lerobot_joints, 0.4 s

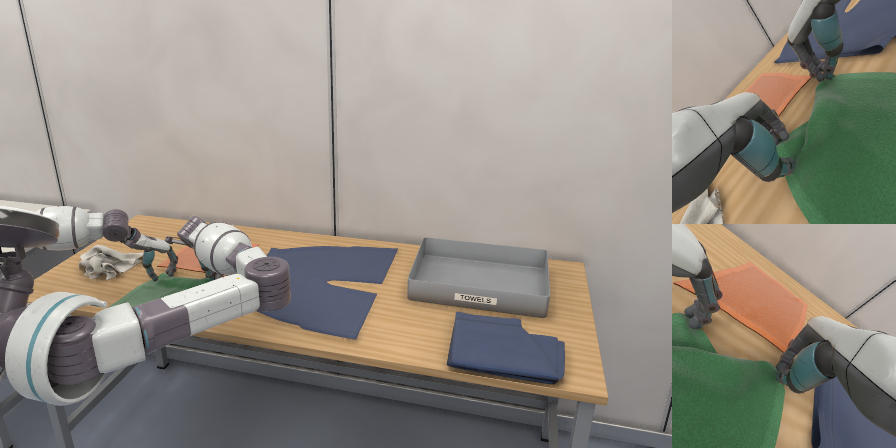R joints 128 41 -91 101 57 -71 65, 855 -107 828, -1 0 -100, 100 2 -1, 0, tips 23 53 152, 30 70 155, 6 63 153. L joints -50 136 84 101 71 -52 34, 836 87 823, 2 -2 -100, -86 52 -3, 35, tips 22 -32 153, 30 -87 154, 6 -88 154. Torso joints 252. Base. Camera -722 -1092 1799, 87 29 -40, 31 -95 -2
{"right_j1.pos": 127.5, "right_j2.pos": 40.7, "right_j3.pos": -90.9, "right_j4.pos": 100.9, "right_j5.pos": 57.1, "right_j6.pos": -71.4, "right_j7.pos": 64.9, "right_grip.pos": 0, "right_thumb_x.pos": 23.0, "right_thumb_y.pos": 53.1, "right_thumb_z.pos": 151.9, "right_index_x.pos": 29.6, "right_index_y.pos": 69.8, "right_index_z.pos": 155.3, "right_middle_x.pos": 6.3, "right_middle_y.pos": 63.0, "right_middle_z.pos": 152.8, "left_j1.pos": -49.8, "left_j2.pos": 135.9, "left_j3.pos": 84.3, "left_j4.pos": 101.2, "left_j5.pos": 71.0, "left_j6.pos": -51.7, "left_j7.pos": 33.7, "left_grip.pos": 30, "left_thumb_x.pos": 21.6, "left_thumb_y.pos": -31.7, "left_thumb_z.pos": 152.8, "left_index_x.pos": 29.8, "left_index_y.pos": -86.5, "left_index_z.pos": 154.2, "left_middle_x.pos": 5.9, "left_middle_y.pos": -88.1, "left_middle_z.pos": 154.1, "t1.pos": 251.5, "forward.pos": 0.0, "left.pos": 0.0, "turn_left.pos": 0.0}

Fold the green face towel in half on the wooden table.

{"right_j1.pos": 127.5, "right_j2.pos": 40.7, "right_j3.pos": -90.9, "right_j4.pos": 100.9, "right_j5.pos": 57.1, "right_j6.pos": -71.4, "right_j7.pos": 64.9, "right_grip.pos": 0, "right_thumb_x.pos": 23.2, "right_thumb_y.pos": 63.7, "right_thumb_z.pos": 147.8, "right_index_x.pos": 29.8, "right_index_y.pos": 56.4, "right_index_z.pos": 150.5, "right_middle_x.pos": 6.5, "right_middle_y.pos": 62.0, "right_middle_z.pos": 152.3, "left_j1.pos": -50.0, "left_j2.pos": 135.8, "left_j3.pos": 84.2, "left_j4.pos": 101.3, "left_j5.pos": 70.6, "left_j6.pos": -51.4, "left_j7.pos": 34.0, "left_grip.pos": 16, "left_thumb_x.pos": 22.1, "left_thumb_y.pos": -43.4, "left_thumb_z.pos": 150.5, "left_index_x.pos": 29.8, "left_index_y.pos": -79.0, "left_index_z.pos": 152.5, "left_middle_x.pos": 5.9, "left_middle_y.pos": -83.1, "left_middle_z.pos": 153.3, "t1.pos": 251.4, "forward.pos": 0.1, "left.pos": 0.0, "turn_left.pos": 0.0}
